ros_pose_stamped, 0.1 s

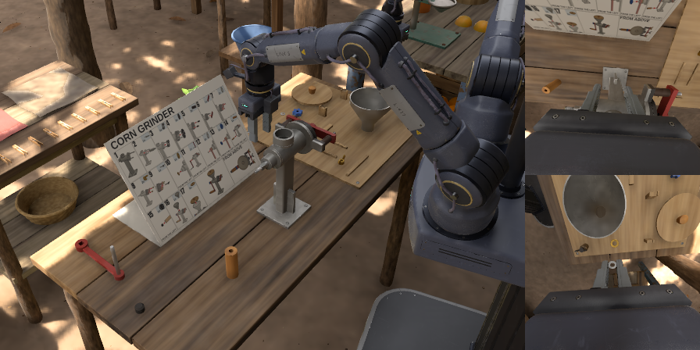R 389 -464 1010, 2 4 -100, 97 -26 1, 14. L 567 106 1044, 0 0 -100, -25 -97 0, 43. Base. Camera 94 1148 1856, 32 -70 -64, -91 -41 -1
right_pose: {position: {x: 0.3895, y: -0.4636, z: 1.0099}, orientation: {x: -0.794, y: -0.608, z: -0.020, w: 0.011}}
right_gripper: {position: 0.0141}
left_pose: {position: {x: 0.5672, y: 0.1065, z: 1.0445}, orientation: {x: 0.992, y: -0.124, z: 0.001, w: 0.000}}
left_gripper: {position: 0.0434}
base: {forward: 0.0000, left: 0.0000, turn_left: 0.000}

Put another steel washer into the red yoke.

right_pose: {position: {x: 0.4096, y: -0.4469, z: 1.0304}, orientation: {x: -0.808, y: -0.578, z: -0.087, w: 0.074}}
right_gripper: {position: 0.0000}
left_pose: {position: {x: 0.5671, y: 0.1062, z: 1.0447}, orientation: {x: 0.992, y: -0.124, z: 0.001, w: 0.001}}
